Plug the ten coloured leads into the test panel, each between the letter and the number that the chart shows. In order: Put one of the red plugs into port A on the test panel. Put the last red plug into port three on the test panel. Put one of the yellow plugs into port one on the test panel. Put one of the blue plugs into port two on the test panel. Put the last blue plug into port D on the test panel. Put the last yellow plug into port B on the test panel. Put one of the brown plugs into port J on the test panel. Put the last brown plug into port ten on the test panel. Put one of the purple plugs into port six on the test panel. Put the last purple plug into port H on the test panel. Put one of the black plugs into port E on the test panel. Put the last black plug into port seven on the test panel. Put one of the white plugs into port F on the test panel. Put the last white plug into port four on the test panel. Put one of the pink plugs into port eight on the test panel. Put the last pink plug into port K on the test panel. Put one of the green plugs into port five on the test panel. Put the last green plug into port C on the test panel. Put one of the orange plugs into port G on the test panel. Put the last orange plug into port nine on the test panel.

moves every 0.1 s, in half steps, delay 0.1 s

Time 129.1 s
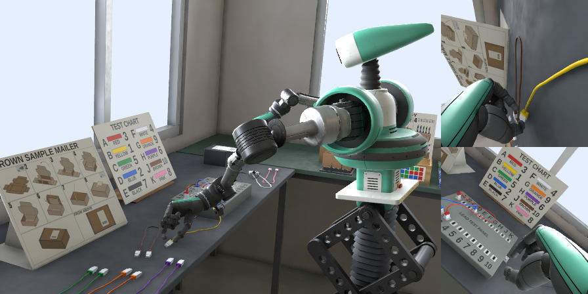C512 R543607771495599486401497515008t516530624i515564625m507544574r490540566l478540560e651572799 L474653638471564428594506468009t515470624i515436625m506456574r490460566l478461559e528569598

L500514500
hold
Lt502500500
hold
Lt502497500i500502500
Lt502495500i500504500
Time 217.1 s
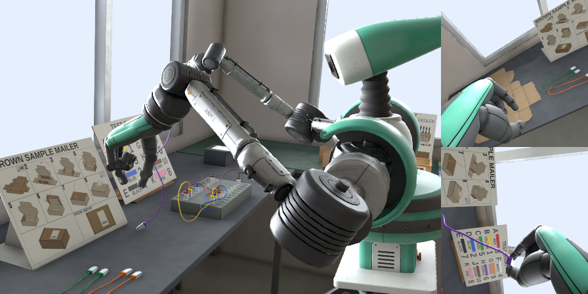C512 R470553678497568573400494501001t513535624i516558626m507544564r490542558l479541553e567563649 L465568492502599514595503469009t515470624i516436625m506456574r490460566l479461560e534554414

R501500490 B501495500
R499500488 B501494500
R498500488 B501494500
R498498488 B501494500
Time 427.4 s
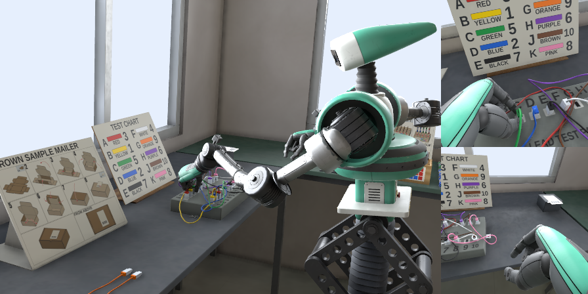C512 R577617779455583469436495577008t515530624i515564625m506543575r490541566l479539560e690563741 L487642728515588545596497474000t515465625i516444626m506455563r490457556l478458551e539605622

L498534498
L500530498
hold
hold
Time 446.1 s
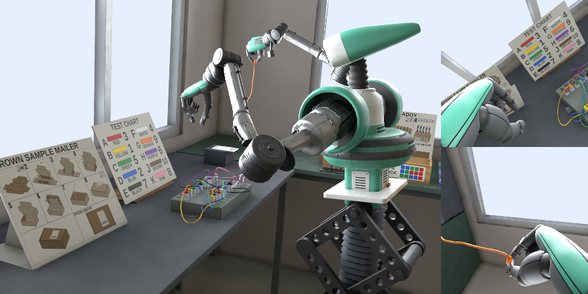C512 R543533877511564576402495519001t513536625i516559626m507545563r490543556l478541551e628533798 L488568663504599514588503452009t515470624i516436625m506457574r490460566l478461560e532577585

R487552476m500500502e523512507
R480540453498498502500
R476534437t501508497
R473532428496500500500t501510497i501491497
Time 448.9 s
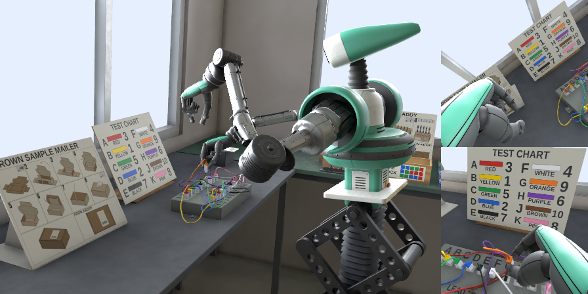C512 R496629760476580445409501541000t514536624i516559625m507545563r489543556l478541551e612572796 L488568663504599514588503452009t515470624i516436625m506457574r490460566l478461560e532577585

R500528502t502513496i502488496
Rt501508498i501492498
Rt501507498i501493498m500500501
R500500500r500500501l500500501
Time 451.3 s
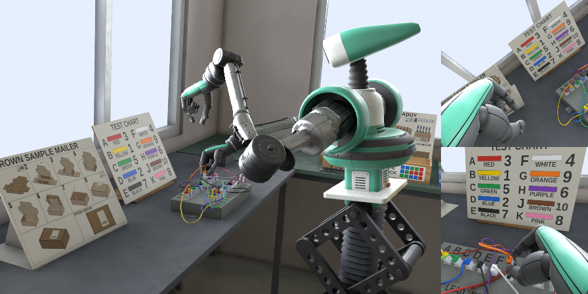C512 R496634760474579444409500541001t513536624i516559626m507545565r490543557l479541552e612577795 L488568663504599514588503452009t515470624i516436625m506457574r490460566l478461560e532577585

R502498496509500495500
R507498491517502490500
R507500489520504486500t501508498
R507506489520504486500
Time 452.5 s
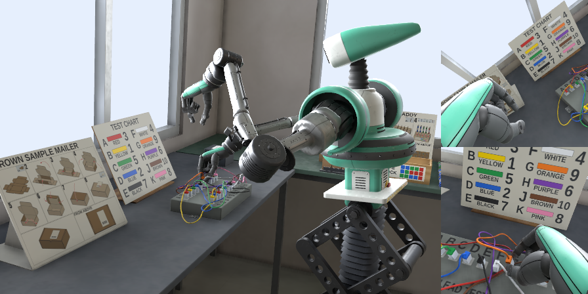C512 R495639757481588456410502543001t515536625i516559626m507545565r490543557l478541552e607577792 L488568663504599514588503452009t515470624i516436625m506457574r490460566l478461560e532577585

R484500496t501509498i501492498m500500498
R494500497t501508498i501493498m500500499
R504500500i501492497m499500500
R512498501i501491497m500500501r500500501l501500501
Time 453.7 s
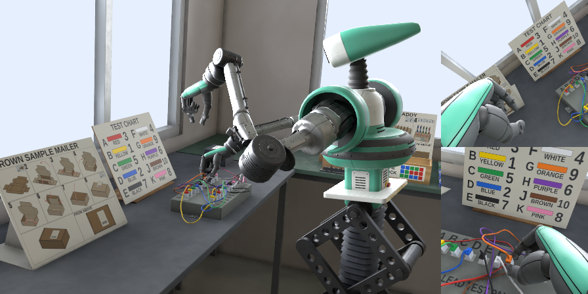C512 R497639756481588457410501543001t515536625i516559626m506545564r490543558l479541552e608576793 L488568663504599514588503452009t515470624i516436625m506457574r490460566l478461560e532577585

Rt501510497i502490497
Rt501511496i502488496m500500499r500500499
R502500500t501513496i502486496l500500499
R502490500t501514495i502485495
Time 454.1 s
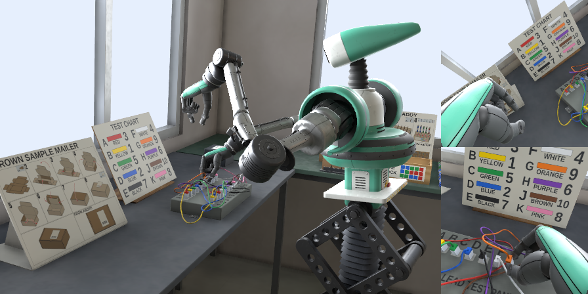C512 R497639757481588456410502543001t515536625i516559626m506545564r490543557l479541552e608576793 L488568663504599514588503452009t515470624i516436625m506457574r490460566l478461560e532577585

R502482500t502516495i503484494m500500499r500500499
R500484500t502514496i503486495
Rt501509497i501490497r500501499
Rt501508498i500492498
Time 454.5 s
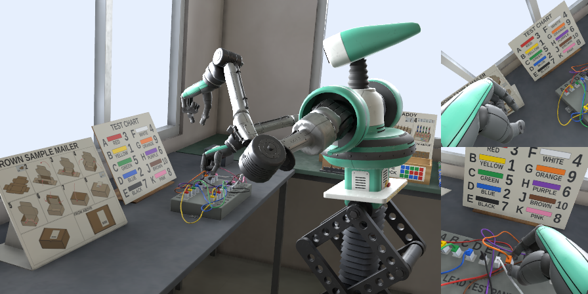C512 R498637757481588456410502543001t514536625i517559626m506545563r490543557l478541551e609575794 L488568663504599514588503452009t515470624i516436625m506457574r490460566l478461560e532577585

Rm500500501r500500501l500500501
Rm500500502
R502500502500498502500t501509497r500499501
R509502509493494507500
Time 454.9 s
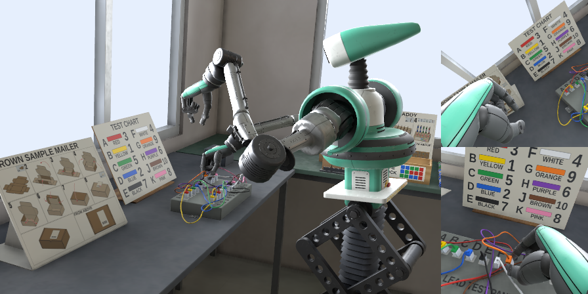C512 R498636757481588456410502543001t514536625i516559626m506545564r490543557l478541552e609575794 L488568663504599514588503452009t515470624i516436625m506457574r490460566l478461560e532576585

R514508516489492511500
R510512513
R503514504498498504500
R500508500i502490497
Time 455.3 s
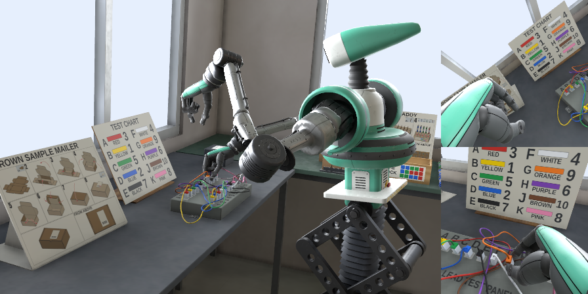C512 R499638759478585451408499540001t514536625i515559626m506545565r490542558l478541552e612576795 L488568663504599514588503452009t515470624i516436625m506457574r490460566l478461560e532577585

R498504500
R492502503t502510497i502489496
R485502504t502512497i502488496m500500499
R481500504t502509498i501491497r500500499
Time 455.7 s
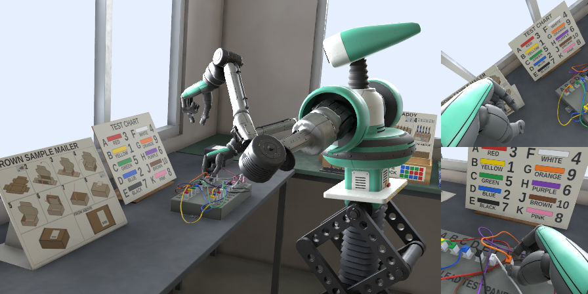C512 R498639759478585451408499539001t514536625i516559626m506545565r490542558l478541552e612577795 L488568663504599514588503452009t515470624i516436625m506457574r490460566l478461560e532576585

R478498501
R476498501m500500501r499500500
R474498497t501510497r500500501
R477498491e477496489
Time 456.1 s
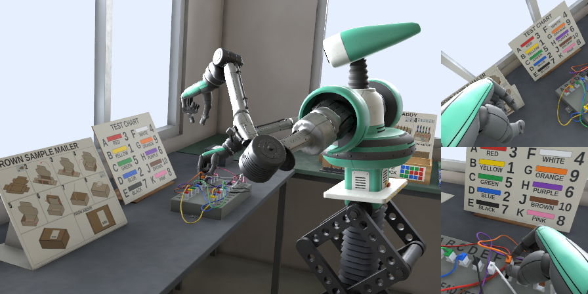C512 R494639759478584451408499539001t515535625i516559626m507545564r490542557l478541552e608577793 L488568663504599514588503452009t515470624i516436625m506457574r490460566l478461560e532576585

R481500490e479496489
R489500493
R499502496
R512500498
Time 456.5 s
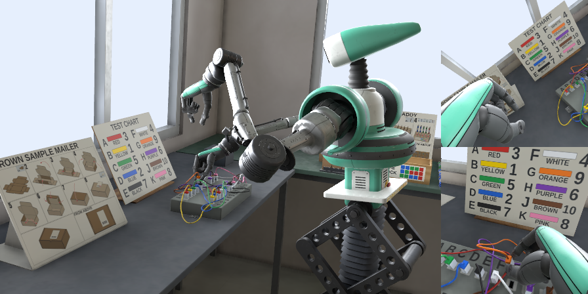C512 R490639758478584451408499539001t514536625i516559626m507545565r490542558l478541552e604577791 L488568663504599514588503452009t515470624i516436625m506457574r490460566l478461560e532576585

R524500499
R529500498
R527500497
R523498495
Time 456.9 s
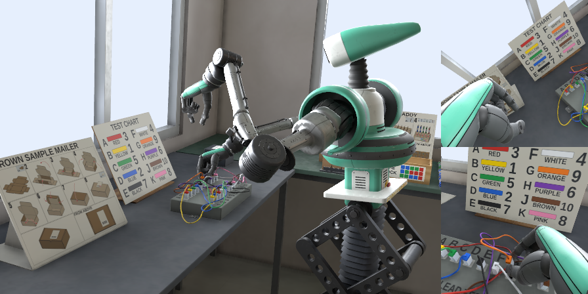C512 R494639757478585451408499540001t514536625i516559626m507545565r490542558l478541552e608577792 L488568663504599514588503452009t515470624i516436625m506457574r490460566l478461560e532576585

R516498498
R508500499
hold
hold
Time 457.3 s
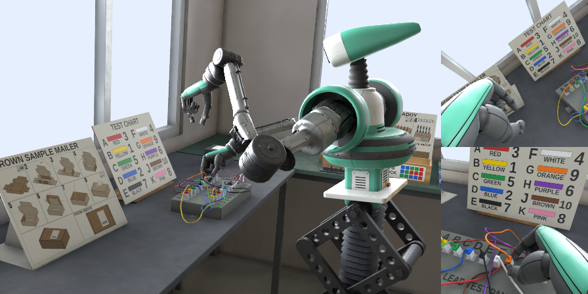C512 R498639757478584451408499539001t514536625i516559626m507545565r490542558l478541552e610577794 L488568663504599514588503452009t515470624i516436625m506457574r490460566l478461560e532576585

hold
hold
hold
hold
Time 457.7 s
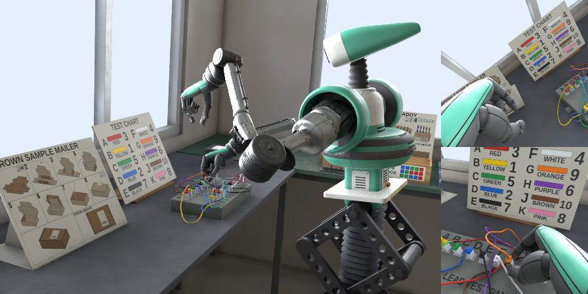C512 R498639757478584451408499539001t514536625i516559626m507545565r490542558l478541552e610577794 L488568663504599514588503452009t515470624i516436625m506457574r490460566l478461560e532576585

hold
hold
R500498496502502498500
R500498496507502495500
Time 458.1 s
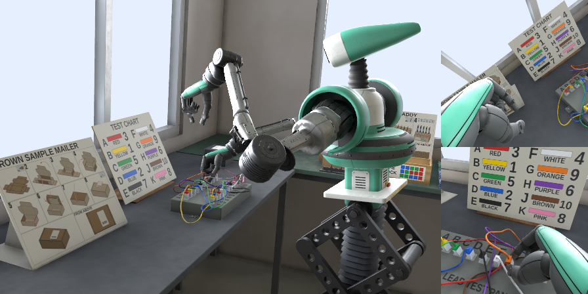C512 R498639757478585451408499539001t514536625i516559626m507545565r490542558l478541552e610577794 L488568663504599514588503452009t515470624i516436625m506457574r490460566l478461560e532576585

R499498494509502495500
R499498496509502495500
R499498496506502497500
hold
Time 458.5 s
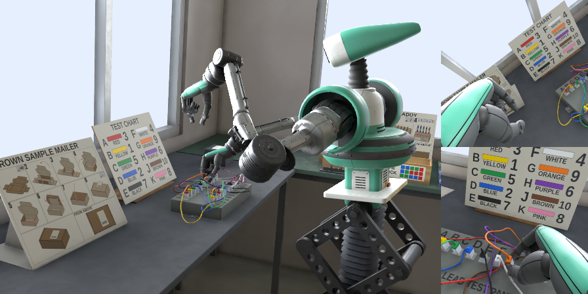C512 R497639756480588457409500541001t514536625i516559626m507545565r490542558l478541552e609576793 L488568663504599514588503452009t515470624i516436625m506457574r490460566l478461560e532576585

hold
hold
R502500502
R502502502498502502500
R502506502
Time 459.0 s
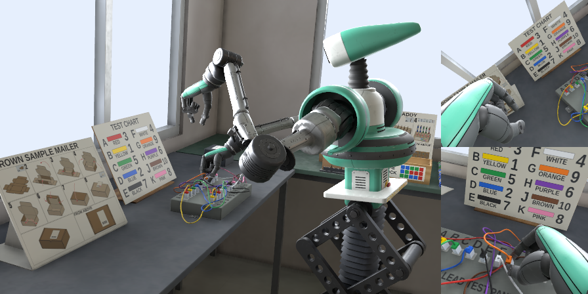C512 R497639756480588457409500541001t514536625i516559626m507545565r490542558l478541552e609576793 L488568663504599514588503452009t515470624i516436625m506457574r490460566l478461560e532576585

R500508500
R502508502
R503506504i501490497l501500500
R503506506t501512497i501489497m500500499r500500499
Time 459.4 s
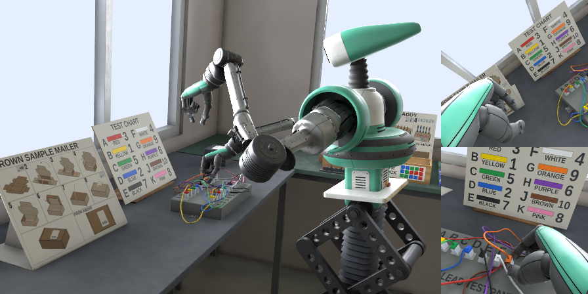C512 R497640756479588456409499542001t514536625i516559626m507545565r490542558l478541552e609577793 L488568663504599514588503452009t515470624i516436625m506457574r490460566l478461560e532576585

R503508508t501513496i502487496l500500499
R505510509t502514495i503486495m500500498r500501498
R505512507t502516494i503484494
Rt501517494i502483494
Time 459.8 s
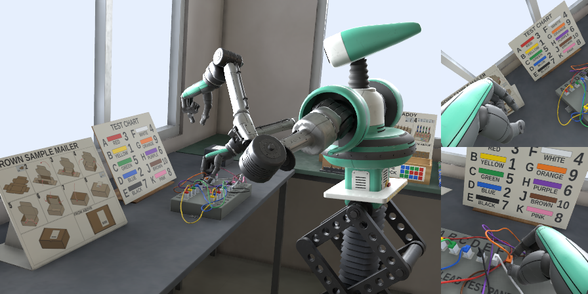C512 R498640757479588456409499541001t515536625i516559626m507545564r490542557l478541552e610577793 L488568662504599514588503452009t515470624i516436625m506457574r490460566l478461560e532576585

Ri502483494
hold
hold
Rt502525490i504476489
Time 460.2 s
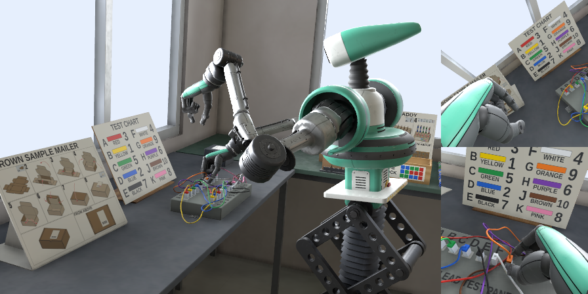C512 R498640758479588456409499541000t515536625i516559626m507545563r490543556l478541551e610577793 L488568662504599514588503452009t515470624i516436625m506457574r490460566l478461560e532576585

Rt503532485i505469484
R503512504t504533485i506468484
R505516505
R505520505
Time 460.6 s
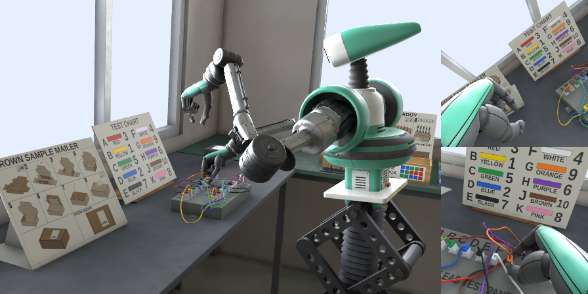C512 R498640758479588456409499541000t515537625i516558626m507545563r490543556l478541551e610577793 L488568662504599514588503452009t515470624i516436625m506457574r490460566l478461560e532576585

R504524502
R504528502
R504530502
R504534502
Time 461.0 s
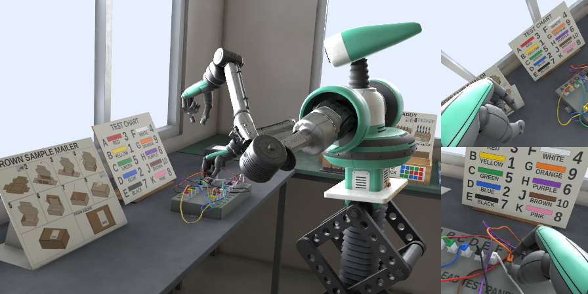C512 R498641758478587457409498542000t516537625i516558626m507545563r490543556l478541551e610578793 L488568662504599514588503452009t515470624i516436625m506457574r490460566l478461560e532576585

R504536500e494504497
R504534500e494504497
hold
R504526500499500496500
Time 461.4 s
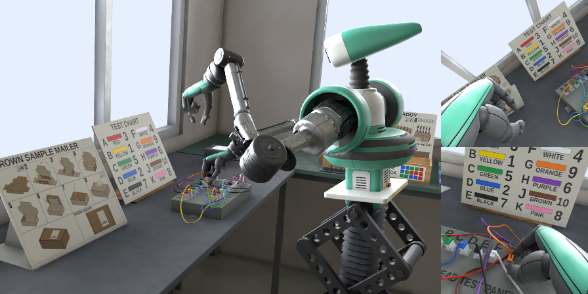C512 R498642758478588457409498542000t517537625i516558626m507545562r490543556l478541551e610577793 L488568662504599514588503452009t515470624i516436625m506457574r490460566l478461560e532577585

hold
hold
R502512500t502532485i506469484l500501500
R500500500t501524490i504477490m500500502r500499502l501500501
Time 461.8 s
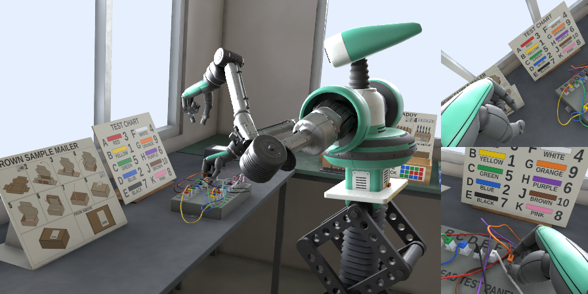C512 R498642758479588457409498541000t517537625i516558626m507545562r490543556l478541551e609577793 L488568662504599514588503452009t515470624i516436625m506457574r490460566l478461560e532577585

R500500500t499506497i501493497m500499504r500497504l501498506
Rt499494499i499504499m500499510r500498508l500498505
Rt499493499i499506499m500499507r500499505l500498507
R502498500t499493500i499506500m499500506r500500504l500499506
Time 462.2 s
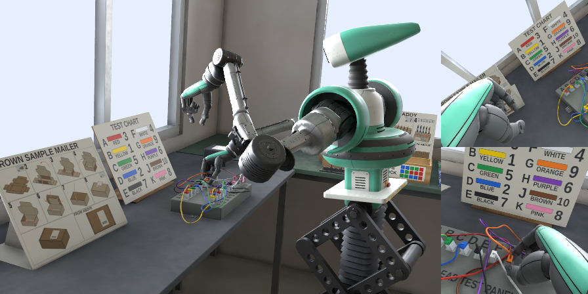C512 R498642758480588457409499541001t516535624i516559626m507544566r490541560l479540555e609577793 L488568663504599514588503452009t515470624i516436625m506457574r490460566l478461560e532576585

R501484504t499496500m499500505r500500504l500500505
R503464510t500499500i499501500m499501506r499500505l500500504
R507436521502504500500m500501506r499500505l500501501
R516416530506512499500i500499500m500501502r500500501l500500499
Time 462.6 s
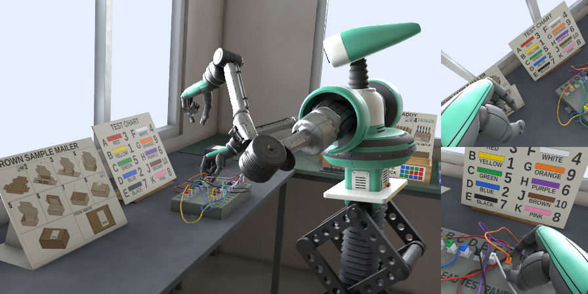C512 R499638759480588457409499542010t515529624i515565625m506543573r490541566l479539561e611575794 L488568663504599514588503452009t515470624i516436625m506457574r490460566l478461560e532576585

R528418550517528496500i500499500m500500499r500500498e530458520
R536436567527544493500r500500498
R537462577533554492500
R534480581535558490500
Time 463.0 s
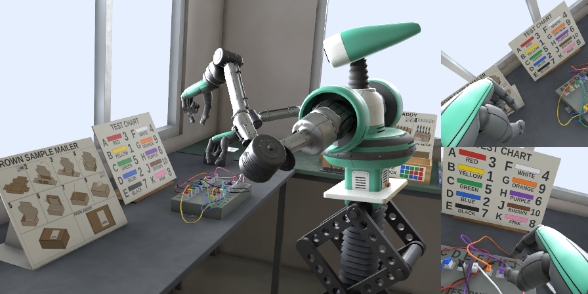C512 R502625767476591467415497553009t515529624i515564625m506544575r490540567l478539560e616568798 L488568663504599514588503452009t515470624i516436625m506457574r490460566l478461560e532576585

R534504583536558486500
R534526583534556482500e467500488
R531560574529550481500e458512483
R526582566524544483500e456524478
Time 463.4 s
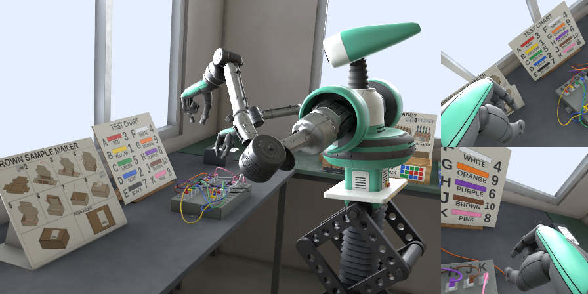C512 R510623787477597504445484582009t515529624i515564625m506544574r490540567l478539560e614567798 L488568663504599514588503452009t515470624i516436625m506457574r490460566l478461560e532576585

R520590547518532486500
R512578532513522490500
R506562515
R503546504
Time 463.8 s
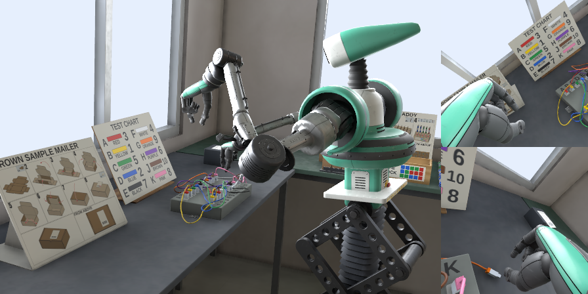C512 R514637798488597519463478590009t515529624i515564625m506544574r490540567l478539560e607573793 L488568663504599514588503452009t515470624i516436625m506457574r490460566l478461560e532576585

R502526500
hold
R500502500
hold
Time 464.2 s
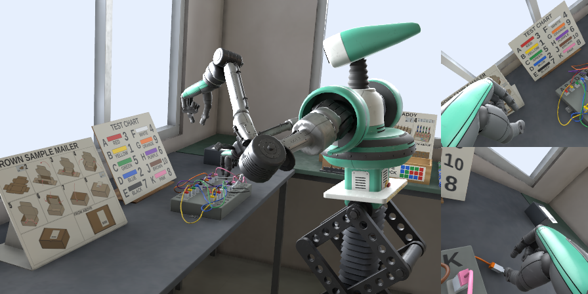C512 R515645799490597522466476591009t515529624i515564625m506544574r490540567l478539560e606576792 L488568663504599514588503452009t515470624i516436625m506457574r490460566l478461560e532576585

R498502500
R492512497500500498500
R489524495500498498500
R487532492502498498500
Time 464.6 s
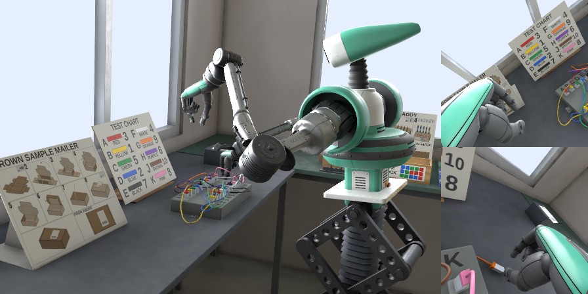C512 R514646799491597522465476591009t515529624i515564625m506544574r490540567l478539560e605576791 L488568663504599514588503452009t515470624i516436625m506457574r490460566l478461560e532576585

R491532495e484510486
R497530496
R500524500500500500500
R502516500
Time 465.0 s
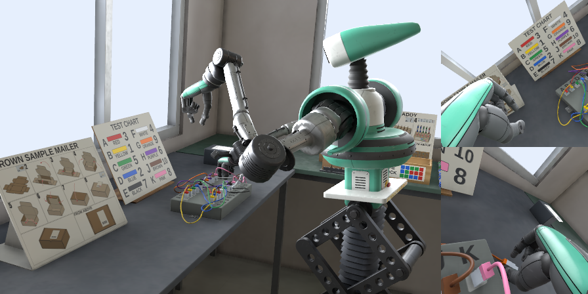C512 R512653798491597523465476590009t515529624i515564625m506544574r490540567l478539560e602579788 L488568663504599514588503452009t515470624i516436625m506457574r490460566l478461560e532576585

Rt501499501
hold
Rt501497502
Rt501498501i500498500
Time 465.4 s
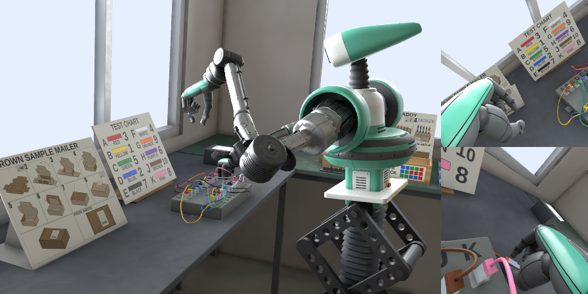C512 R512653798491597522464476590007t515532623i515564625m506544574r490540567l478539560e602579788 L488568662504599514588503452009t515470624i516436625m506457574r490460566l478461560e532576585

Rt500502501i500496500
Rt500503500i500496500
Ri500495500
Rt501503500i501495500
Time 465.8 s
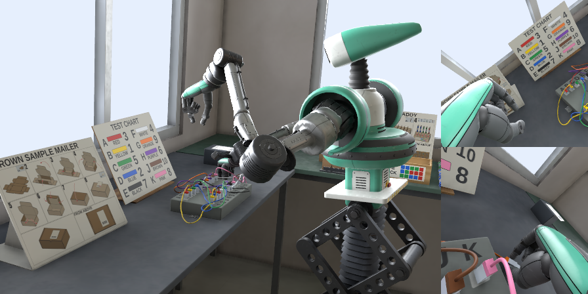C512 R512653797491597522464476590003t514534624i516560625m506544574r490540567l478539560e602579788 L488568662504599514588503452009t515470624i516436625m506457574r490460566l478461560e532577585

R501512504t501502501i501495500
Ri501495500
Rt501500500i501496499r500500499l500500499
Rt501505497i501491496m500500497r500500497l501500498
